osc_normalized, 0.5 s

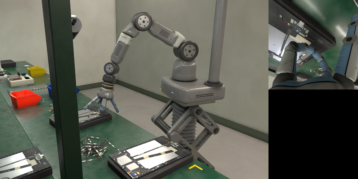R 469 -40 43, 28 6 -96, -21 98 0, 0, tips 0 -7 110, 94 0 111, 0 6 110, -94 0 111. Camera 670 1047 489, -32 -90 -29, -94 33 0

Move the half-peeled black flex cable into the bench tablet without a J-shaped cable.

[0.003, -0.002, 0.024, 0.000, 0.000, 0.000, 1.00, 0.000, 0.000, 0.000, -0.009, 0.000, 0.011, 0.000, 0.000, 0.000, 0.009, 0.000, 0.011]
